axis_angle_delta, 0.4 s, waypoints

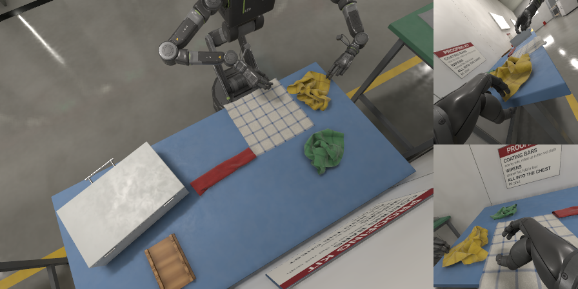R 449 -134 969, 30 76 -57, 95 -26 16, 44, tips 15 17 124, 24 76 125, 6 76 125, -10 40 66, -21 39 59. L 533 241 853, 17 -46 -87, -30 82 -49, 32, tips 15 -23 124, 24 -71 126, 6 -71 125, -10 -40 66, -21 -39 59. Base. Camera 1044 -672 2019, -36 13 -92, 47 88 -6

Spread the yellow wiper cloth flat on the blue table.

right position: 0.0 0.0 0.0; gripper: 4.4; thumb: 0.0 0.0 0.0; index: 0.0 -0.1 0.0; middle: 0.0 0.0 0.0; ring: 0.0 -0.1 0.0; little: 0.0 0.0 -0.1
left position: -0.1 0.3 -0.1; rotation: -0.93 -0.35 0.00 11.4; gripper: 1.9; thumb: 0.0 -0.7 0.0; index: 0.0 0.7 0.0; middle: 0.0 0.8 0.0; ring: 0.0 0.0 0.0; little: 0.1 -0.1 0.0
base: 0.0 0.0 0.0
